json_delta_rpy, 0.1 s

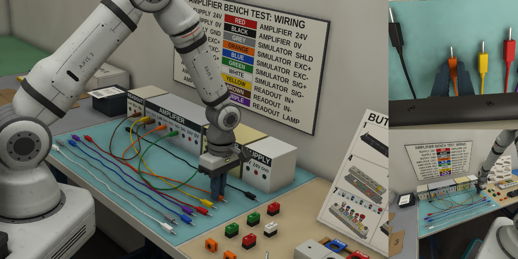R 404 -330 16, -1 0 -100, -91 41 1, 11. Base. Camera -719 -658 700, 86 31 -40, 35 -94 4

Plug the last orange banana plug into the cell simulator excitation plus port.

{"arm": {"position": {"x": 0.1, "y": 0.0, "z": 8.0}, "rotation": {"roll": 0.0, "pitch": 0.0, "yaw": 0.2}, "grip": 0.00}}
